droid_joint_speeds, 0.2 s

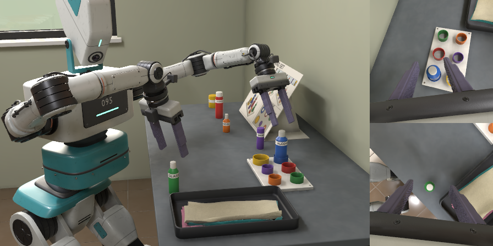R joints 117 22 -93 109 -66 71 7, 367 37 149, 6 30 -95, 98 -19 0, 82. L joints 112 72 -96 87 -75 71 -16, 568 404 164, 49 -28 -82, -50 -87 0, 56. Torso joints 215. Base. Camera 1102 -1002 654, -52 79 -32, 84 55 -2

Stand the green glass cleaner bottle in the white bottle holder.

[0.01, -0.03, 0.01, 0.00, 0.01, 0.01, 0.00, 0.36, 0.00, 0.00, 0.00, 0.00, 0.00, 0.00, 0.00, 0.56, 0.000, 0.000, 0.000, 0.00]
